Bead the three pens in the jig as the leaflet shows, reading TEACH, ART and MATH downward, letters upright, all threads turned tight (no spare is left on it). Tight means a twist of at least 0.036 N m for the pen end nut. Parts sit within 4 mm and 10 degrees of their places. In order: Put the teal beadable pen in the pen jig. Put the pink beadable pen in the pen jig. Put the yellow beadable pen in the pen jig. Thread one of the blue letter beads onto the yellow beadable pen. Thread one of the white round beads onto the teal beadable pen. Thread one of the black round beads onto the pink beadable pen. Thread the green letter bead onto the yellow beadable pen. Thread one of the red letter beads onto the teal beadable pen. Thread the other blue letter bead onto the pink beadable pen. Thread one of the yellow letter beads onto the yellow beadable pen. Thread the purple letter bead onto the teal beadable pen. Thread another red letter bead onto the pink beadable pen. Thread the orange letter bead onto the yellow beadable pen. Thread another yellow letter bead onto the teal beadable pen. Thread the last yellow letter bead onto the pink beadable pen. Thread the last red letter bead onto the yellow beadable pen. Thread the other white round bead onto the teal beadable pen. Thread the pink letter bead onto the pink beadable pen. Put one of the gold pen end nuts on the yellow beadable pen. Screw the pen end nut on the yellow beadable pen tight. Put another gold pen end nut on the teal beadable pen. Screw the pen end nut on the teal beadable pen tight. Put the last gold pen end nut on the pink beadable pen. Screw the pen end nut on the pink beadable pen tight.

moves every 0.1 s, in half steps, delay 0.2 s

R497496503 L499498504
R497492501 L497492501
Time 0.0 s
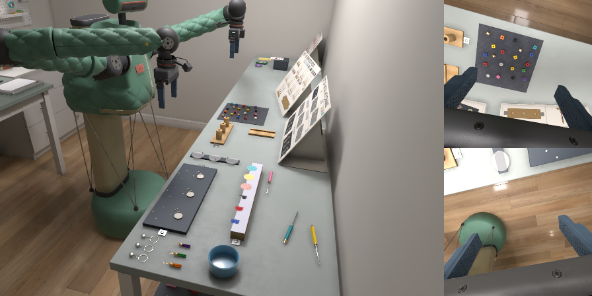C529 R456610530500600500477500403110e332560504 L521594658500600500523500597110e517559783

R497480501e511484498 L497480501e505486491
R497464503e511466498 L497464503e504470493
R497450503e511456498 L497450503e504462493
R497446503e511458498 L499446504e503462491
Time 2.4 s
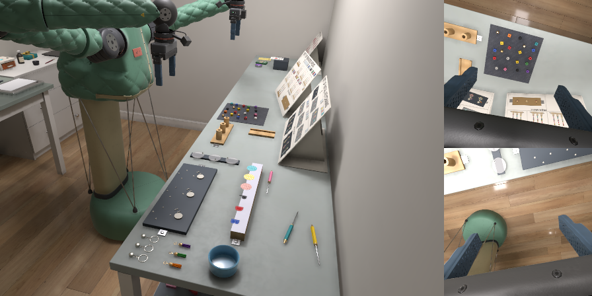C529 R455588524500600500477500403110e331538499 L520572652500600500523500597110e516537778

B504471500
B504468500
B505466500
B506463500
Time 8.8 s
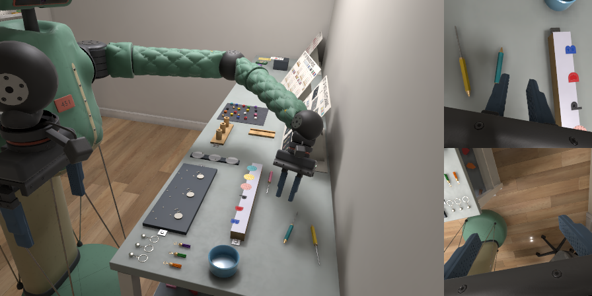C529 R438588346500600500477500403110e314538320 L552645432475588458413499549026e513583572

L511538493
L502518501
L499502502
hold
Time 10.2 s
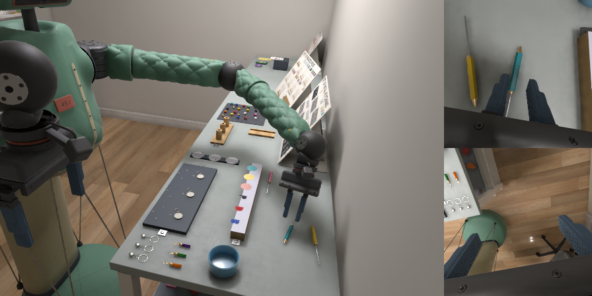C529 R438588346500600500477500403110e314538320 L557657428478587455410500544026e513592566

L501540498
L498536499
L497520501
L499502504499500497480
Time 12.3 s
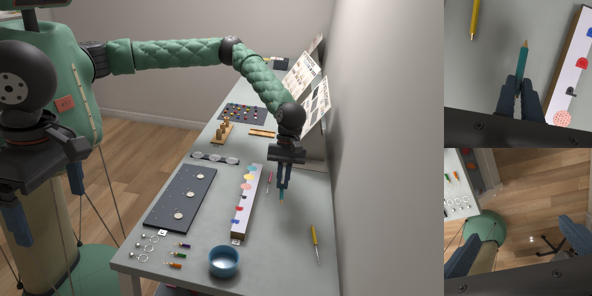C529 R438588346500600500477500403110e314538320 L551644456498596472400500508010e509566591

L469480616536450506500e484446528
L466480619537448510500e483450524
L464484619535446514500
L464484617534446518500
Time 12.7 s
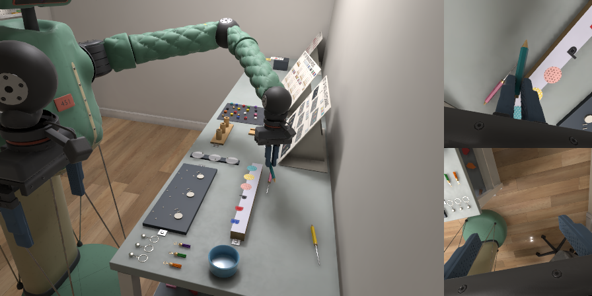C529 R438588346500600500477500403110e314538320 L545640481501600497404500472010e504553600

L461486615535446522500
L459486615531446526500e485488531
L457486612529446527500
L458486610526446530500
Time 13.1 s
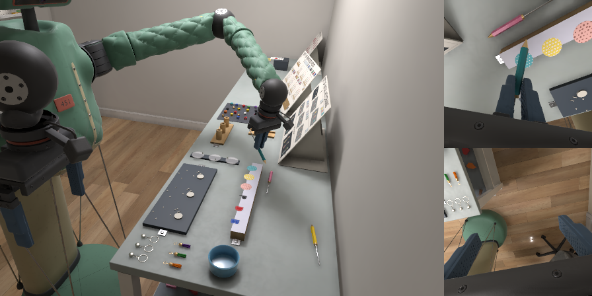C529 R438588346500600500477500403110e314538320 L538638503486598517420499440010e501549608

L459486608521446532500
L458488610517446536500e474520563
L458488606514450534500e469520567
L458488604512450534500e462524574
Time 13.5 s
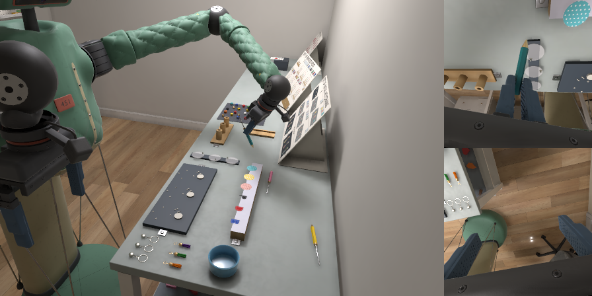C529 R438588346500600500477500403110e314538320 L528635529455586522455499411010e493550625

L459490602507452534500e453530581
L461492603504456533500e449532580
L463494603502458530500
L464494600499462527500
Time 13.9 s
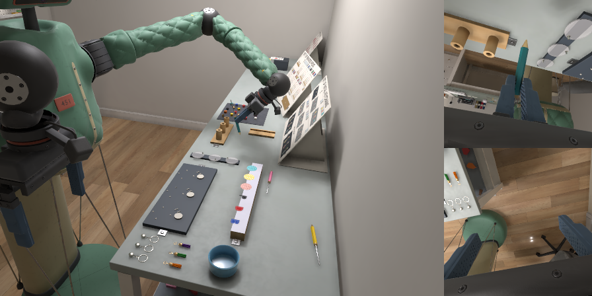C529 R438588346500600500477500403110e314538320 L520633548432573509486499401010e485553640

L467498597498468525500
L469502591497472520500
L474508578497478516500e450526548
L483516551499488510500
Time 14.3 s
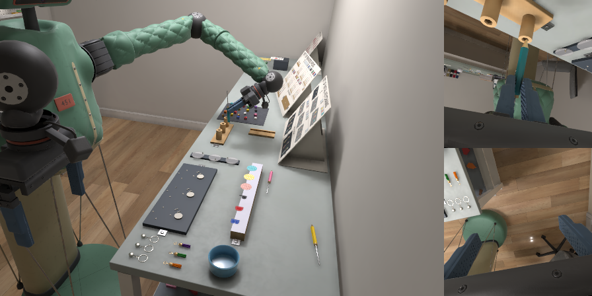C529 R438588346500600500477500403110e314538320 L512633573418555484519500402010e465563664

L492522523499494504500
L498516506
hold
hold
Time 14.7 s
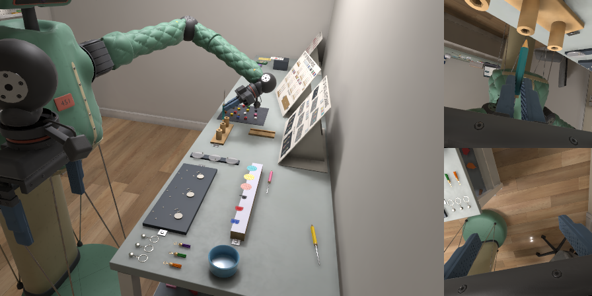C529 R438588346500600500477500403110e314538320 L509637582416549476528500404010e460566668

hold
hold
L497496501
hold
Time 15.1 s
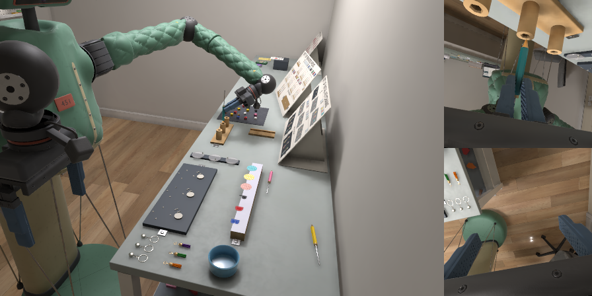C529 R438588346500600500477500403110e314538320 L509637582417550476528500404010e460566668

L498498499
hold
hold
hold
L497498503
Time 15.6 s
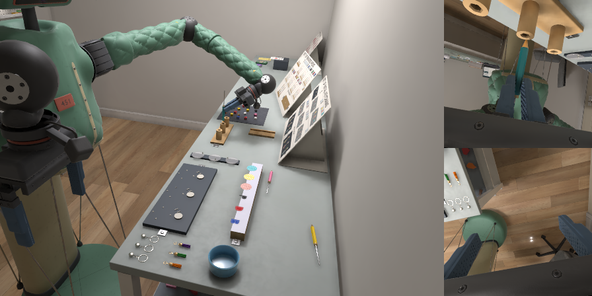C529 R438588346500600500477500403110e314538320 L509637582417550476528500404010e460566668

L498502506502502501500
L500506506
L499508502
L497508501
L497508501
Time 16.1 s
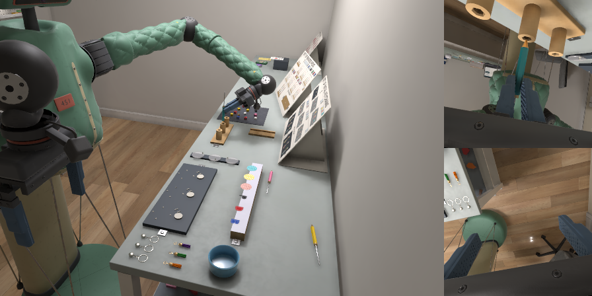C529 R438588346500600500477500403110e314538320 L509638583416549477527500404010e461567668

L497508501
L497508501
L497508501
L499508502
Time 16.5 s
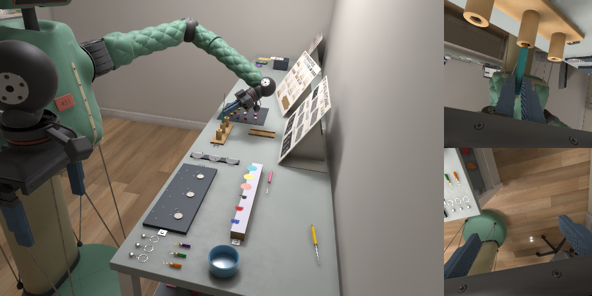C529 R438588346500600500477500403110e314538320 L509640583416550477527500404010e461567667

L497508501
L498508499
L498508499
L497508501
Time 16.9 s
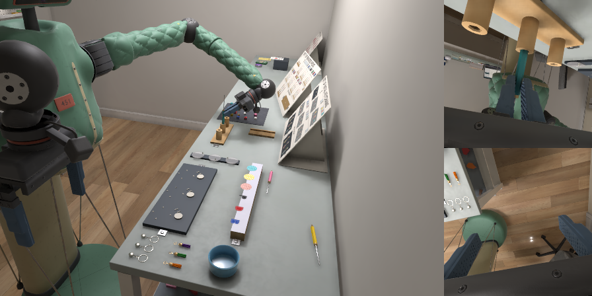C529 R438588346500600500477500403110e314538320 L509643583416550477527500404010e461568667

L497508501
L497508501
L497508501
L498508499
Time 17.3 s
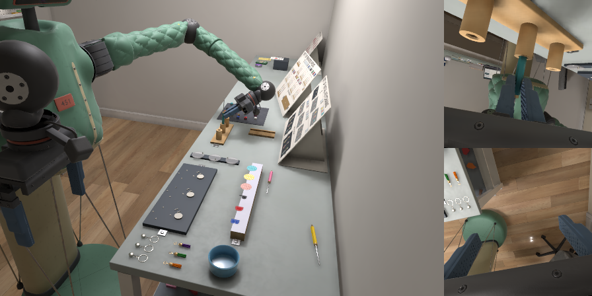C529 R438588346500600500477500403110e314538320 L509645583416550477527500404010e462569667

L498508499
L497508501
L497508501
L497508501
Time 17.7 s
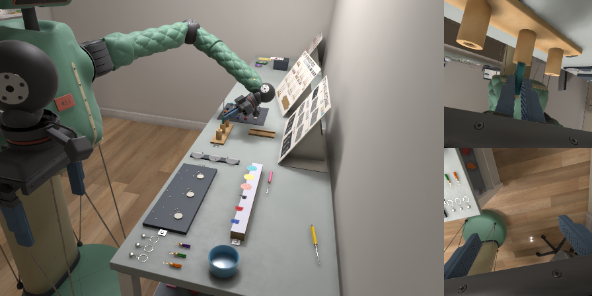C529 R438588346500600500477500403110e314538320 L509648583416550477527501404010e463569666

hold
L497500501
hold
hold
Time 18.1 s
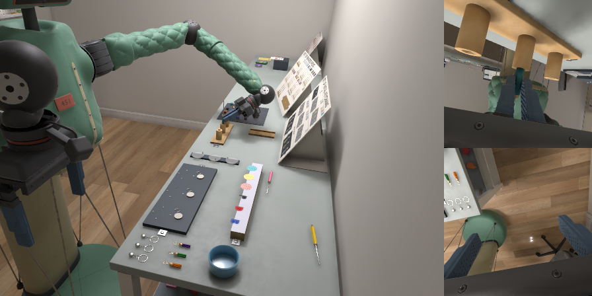C529 R438588346500600500477500403110e314538320 L509649583416550477527500404010e463570666

L498498499501500498516
hold
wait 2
L501496503
L514488507
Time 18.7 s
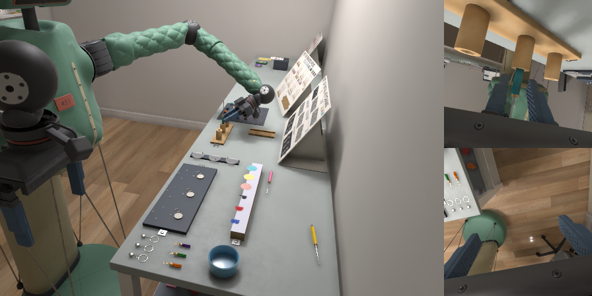C529 R438588346500600500477500403110e314538320 L509649583417550477527501404026e463570666

L530480506
L533478490
L530482468499498496495
L531488439502492488500
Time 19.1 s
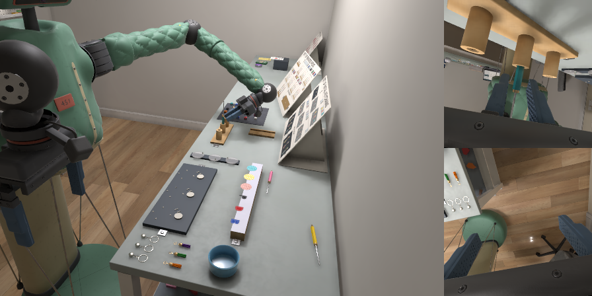C529 R438588346500600500477500403110e314538320 L513647583417550477527500404026e466569664

L533494414507484479500
L535500404510478470500e529494472
L539504399515472461500e523492476
L540508402522466455500
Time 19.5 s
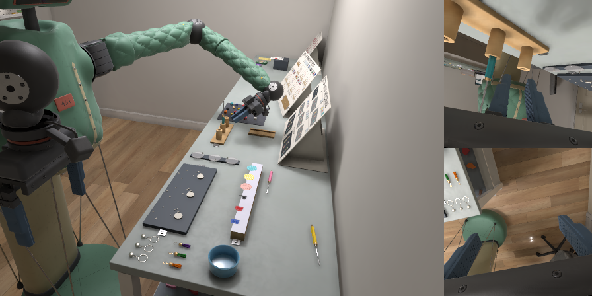C529 R439588346500600500477500403110e314538320 L520645571422557474532500405021e470567660

L542508402528462448500
L540508406533460448500
L540508412536458449500e540454446
L539508416541458453500e552454427
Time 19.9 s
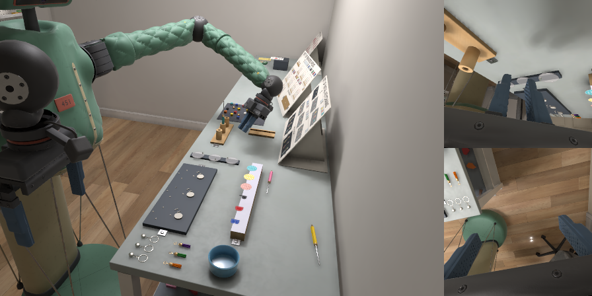C529 R438588346500600500477500403110e314538320 L529647549452583471553501415021e474562655

L538506420545458456500e566462404
L536506419548460459500e577482387
L535506421548460464500e584512370
L535506417549462468500e588536355
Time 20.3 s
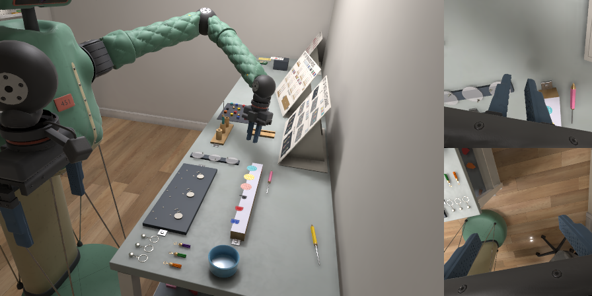C529 R438588346500600500477500403110e314538320 L538649530491599491577501436021e484552640

L531504415547464474500e583548344
L527506416543468481500e569534334
L523508413537474485500e556518329
L521510420524484491500e538516357
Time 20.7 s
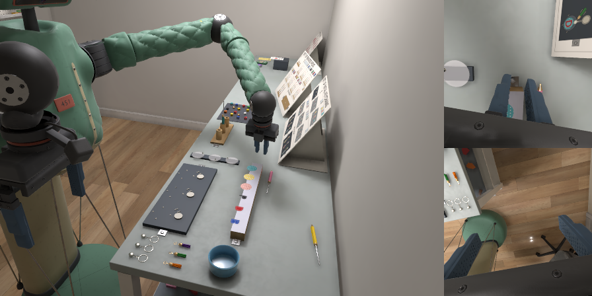C529 R439588346500600500477500403110e314538320 L545651512512596527592500461021e501557612

L516514434515490494500e525520388
L511522461e515520425
L505526485e509524461
L501518498
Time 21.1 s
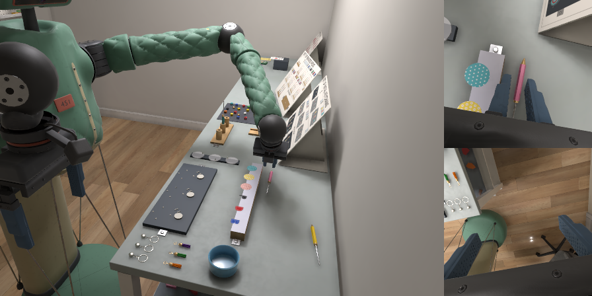C529 R438588346500600500477500403110e314538320 L551655493513587548597499475021e510561580

hold
L499496502500500500500
hold
L497500501
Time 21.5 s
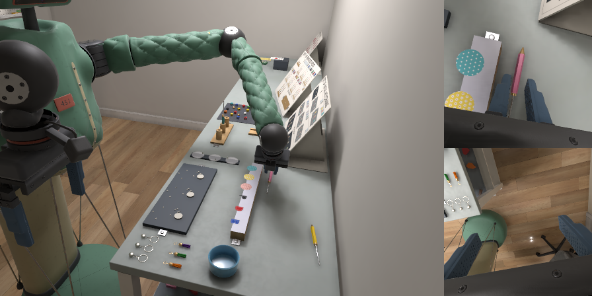C529 R438588346500600500477500403110e314538320 L551658492513587548597499475021e511562578

L499514502
L501530503
L499534504
L497532503
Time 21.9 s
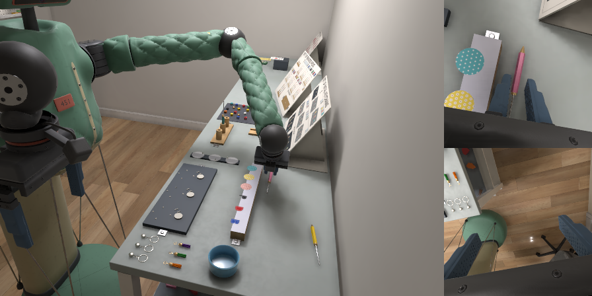C529 R438588346500600500477500403110e314538320 L551660492513586548597500475021e511565578

L497516501
L497504501500500500485
hold
hold
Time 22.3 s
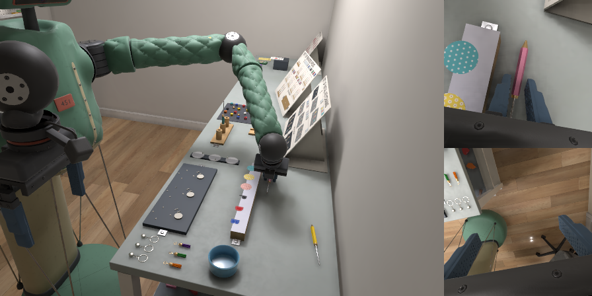C529 R439588346500600500477500403110e314538320 L551666492513587548597500475021e511567577

hold
L499494504
L499476502
L498454506
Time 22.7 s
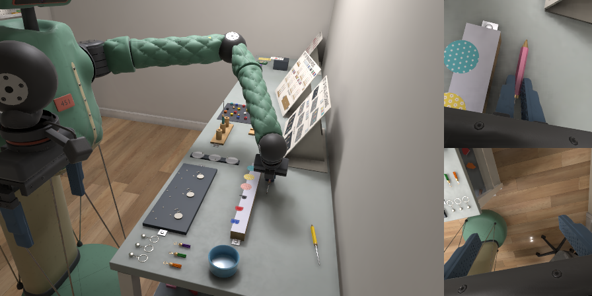C529 R438588346500600500477500403110e314538320 L551666492513586549597500475010e511567577

L489440520496504501500
L480436535490508503500
L470442557478514507500e478478596
L460450575468522512500e463480633
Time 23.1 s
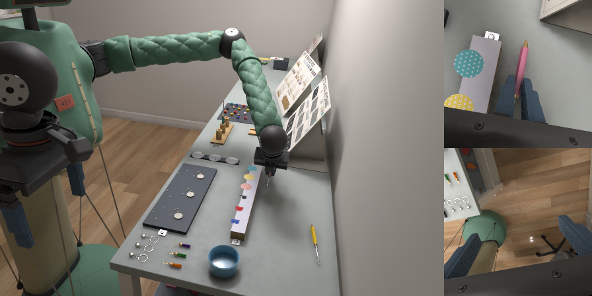C529 R439588346500600500477500403110e314538320 L551658493513587547596499474010e510563581

L455460582457530519500e446470651
L452466579449536525500e433462648
L451470570447538531500e429496647
L450476567448540535500e432544637
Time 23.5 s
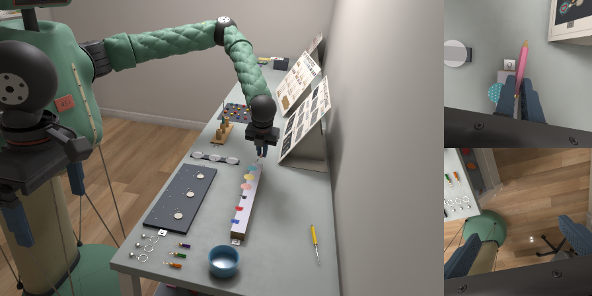C529 R438588346500600500477500403110e314538320 L543648507511596525591500458010e501556610

L451478568450540540500
L450476572453542545500
L448478573456542548500
L444476576459542552500
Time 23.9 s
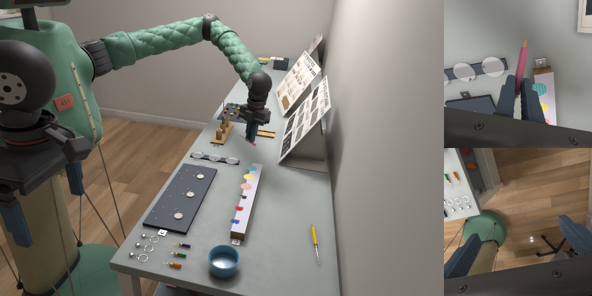C529 R438588346500600500477500403110e314538320 L532642522488598487575500433010e485560641

L442474584465542554500
L439472593469540555500
L440474600476536551500
L442478601483532545500e477524524
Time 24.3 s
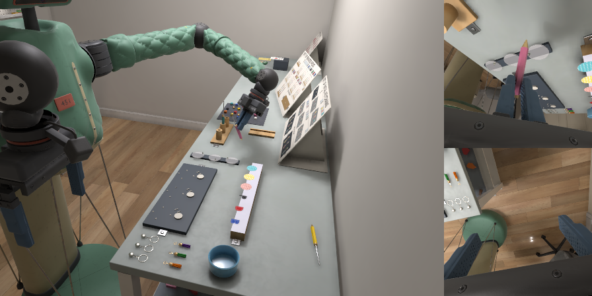C529 R438588346500600500477500403110e314538320 L519636541442576469547500412010e473574658

L450488591489524532500e478512520
L458498579493514521500
L472512550499506510500
L487520525501504504500
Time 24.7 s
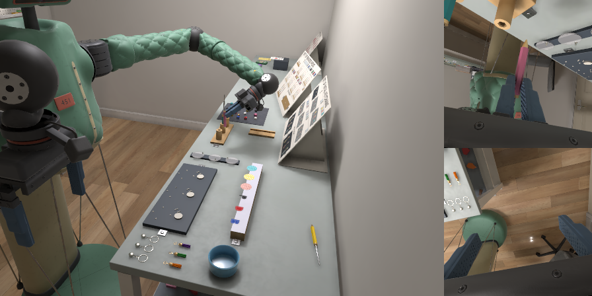C529 R439588346500600500477500403110e314538320 L508633559420554475530500405010e467577663

L497518509
L499508502
hold
hold
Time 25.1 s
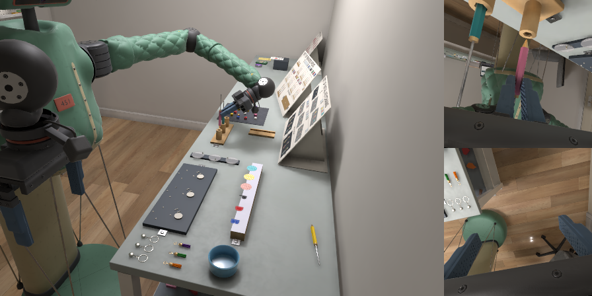C529 R439588346500600500477500403110e314538320 L505636566416550477526500404010e464579666

hold
hold
hold
hold
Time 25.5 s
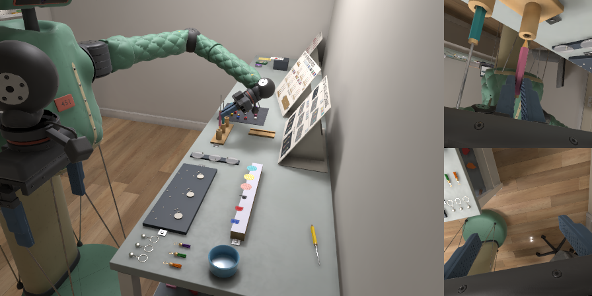C529 R438588346500600500477500403110e314538320 L505636566416550477526500404010e464579666

hold
L497500501
L497504501
L497508501
L497510501
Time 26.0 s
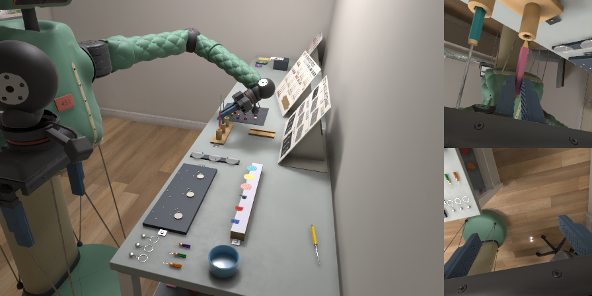C529 R438588346500600500477500403110e314538320 L505637566416550477526500404010e464579666

L497508501
L497508501
L497508501
L497510501
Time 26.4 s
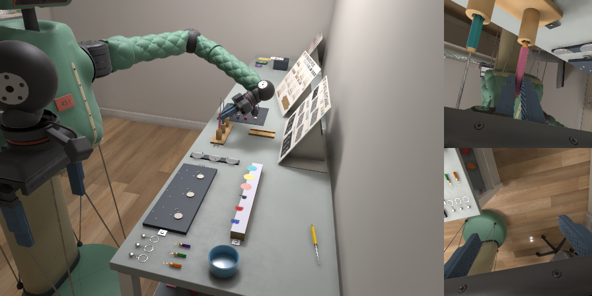C529 R438588346500600500477500403110e314538320 L505639566416550477526500404010e464580666

L499510502
L499508502
L497508501
L497508501
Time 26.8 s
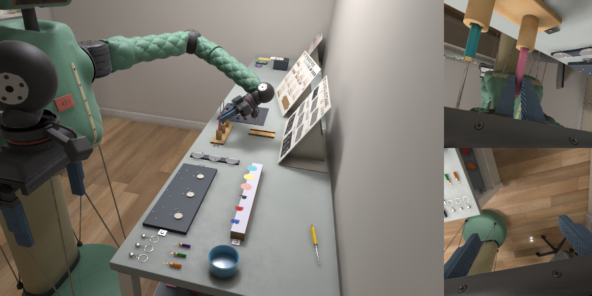C529 R438588346500600500477500403110e314538320 L505642566416550477527500404010e465581665

L497508501
L497508501
L498508499
L500508500
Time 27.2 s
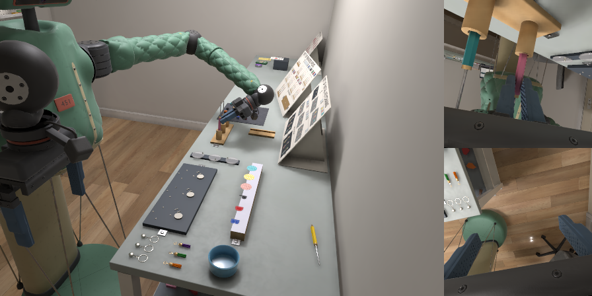C529 R438588346500600500477500403110e314538320 L505644566416550477527500404010e465582665

L499508502
L497510501498498499500
L497510501
L497508501500500500500
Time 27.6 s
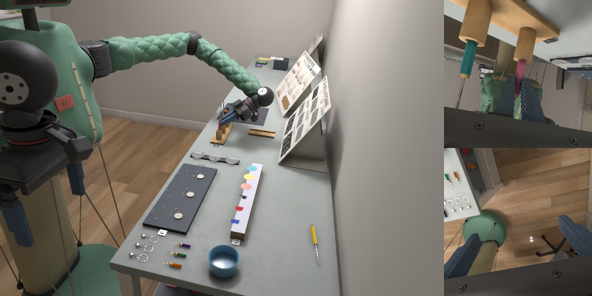C529 R438588346500600500477500403110e314538320 L505647566417550477527500404010e465582665

L497508501
L497508501
L497506501
hold
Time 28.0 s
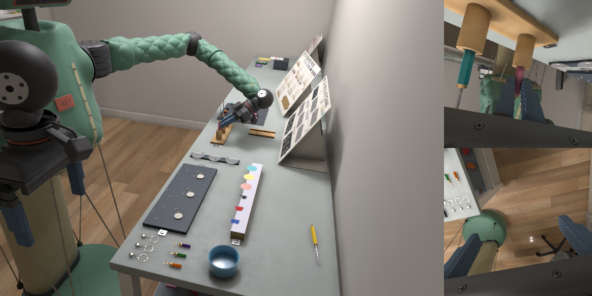C529 R438588346500600500477500403110e314538320 L505649566417550477527500404010e465583665

hold
L497498501
hold
hold
hold
L497498501500500500516
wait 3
